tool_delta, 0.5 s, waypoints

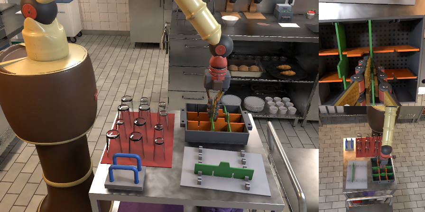R 212 619 913, 0 100 0, -100 0 7, 3. Base. Camera 699, 0 54 84, 100 0 0

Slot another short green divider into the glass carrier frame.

R500500514500500500497
